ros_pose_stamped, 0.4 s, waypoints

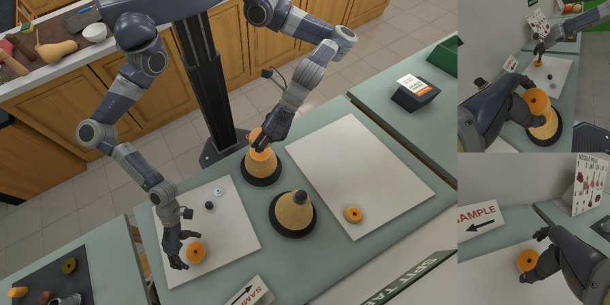R 593 -384 83, 33 26 -91, 64 -77 2, 89, tips 15 -5 124, 23 99 125, 7 99 126, -10 40 66, -21 39 60. L 415 -2 251, -31 -30 -90, -66 75 -2, 68, tips 15 -6 125, 24 -88 126, 6 -91 125, -10 -42 56, -22 -41 51. Base. Camera 757 -198 866, -48 11 -87, 45 88 -14
right_pose: {position: {x: 0.5929, y: -0.3840, z: 0.0826}, orientation: {x: -0.918, y: -0.334, z: -0.206, w: 0.064}}
right_gripper: {position: 0.0886}
right_thumb: {thumb_x: 0.0148, thumb_y: -0.0049, thumb_z: 0.1244}
right_index: {index_x: 0.0235, index_y: 0.0985, index_z: 0.1253}
right_middle: {middle_x: 0.0066, middle_y: 0.0989, middle_z: 0.1256}
right_ring: {ring_x: -0.0099, ring_y: 0.0402, ring_z: 0.0661}
right_little: {little_x: -0.0208, little_y: 0.0389, little_z: 0.0597}
left_pose: {position: {x: 0.4147, y: -0.0016, z: 0.2505}, orientation: {x: 0.343, y: -0.913, z: 0.086, w: 0.202}}
left_gripper: {position: 0.0680}
left_thumb: {thumb_x: 0.0155, thumb_y: -0.0062, thumb_z: 0.1246}
left_index: {index_x: 0.0237, index_y: -0.0875, index_z: 0.1257}
left_middle: {middle_x: 0.0061, middle_y: -0.0907, middle_z: 0.1252}
left_ring: {ring_x: -0.0096, ring_y: -0.0420, ring_z: 0.0563}
left_little: {little_x: -0.0218, little_y: -0.0413, little_z: 0.0507}
base: {forward: 0.0000, left: 0.0000, turn_left: 0.000}

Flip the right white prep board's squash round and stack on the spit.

right_pose: {position: {x: 0.5948, y: -0.3828, z: 0.0569}, orientation: {x: -0.918, y: -0.331, z: -0.209, w: 0.062}}
right_gripper: {position: 0.0813}
right_thumb: {thumb_x: 0.0148, thumb_y: -0.0004, thumb_z: 0.1244}
right_index: {index_x: 0.0235, index_y: 0.0940, index_z: 0.1253}
right_middle: {middle_x: 0.0066, middle_y: 0.0954, middle_z: 0.1256}
right_ring: {ring_x: -0.0100, ring_y: 0.0406, ring_z: 0.0663}
right_little: {little_x: -0.0208, little_y: 0.0397, little_z: 0.0593}
left_pose: {position: {x: 0.4142, y: -0.0017, z: 0.2190}, orientation: {x: 0.343, y: -0.913, z: 0.086, w: 0.202}}
left_gripper: {position: 0.0533}
left_thumb: {thumb_x: 0.0165, thumb_y: -0.0294, thumb_z: 0.1225}
left_index: {index_x: 0.0228, index_y: -0.0752, index_z: 0.1256}
left_middle: {middle_x: 0.0057, middle_y: -0.0784, middle_z: 0.1241}
left_ring: {ring_x: -0.0098, ring_y: -0.0418, ring_z: 0.0565}
left_little: {little_x: -0.0215, little_y: -0.0413, little_z: 0.0507}
base: {forward: -0.0001, left: 0.0001, turn_left: 0.000}
